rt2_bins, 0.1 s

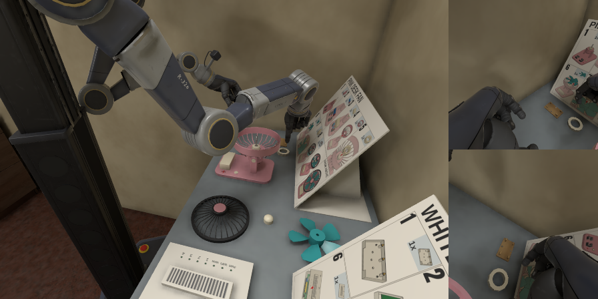R 560 51 91, -4 2 -100, 58 82 -1, 35, tips 15 13 124, 15 81 125, 6 44 74, -10 40 66, -21 39 60. L 410 183 167, 36 -44 -82, -77 -63 0, 26, tips 15 -18 124, 15 -76 125, 6 -44 75, -10 -40 66, -21 -39 60. Base. Camera 191 -602 490, 17 83 -54, 98 -22 -3

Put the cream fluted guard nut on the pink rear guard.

0 129 131 124 126 126 133 161 128 128 128 128 128 128 128 128 128 128 128 128 128 128 128 128 128 128 128 128 128 185 128 128 128 128 128 128 128 128 128 128 128 128 128 128 128 128 128 128
